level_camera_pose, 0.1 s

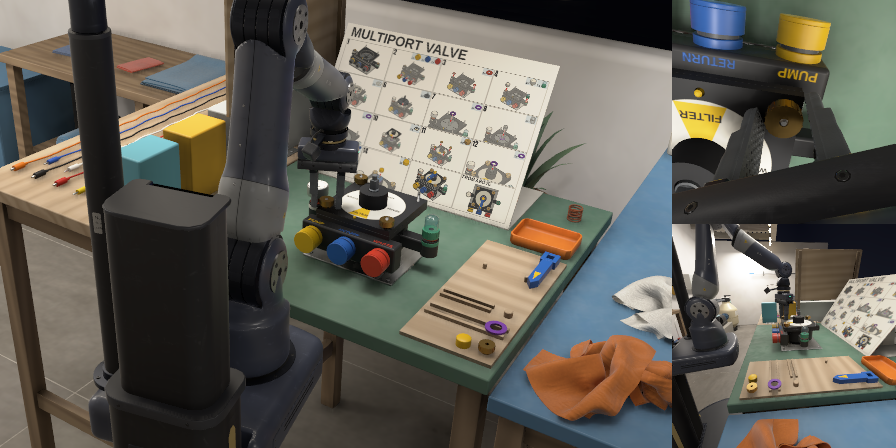R 13 750 1471, 0 100 0, -100 0 9, 36. Base. Camera 870, 2 48 88, 100 -4 0
R503688618500600500400500509036 B500500500

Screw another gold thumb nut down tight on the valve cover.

R503687618500600500400500504041
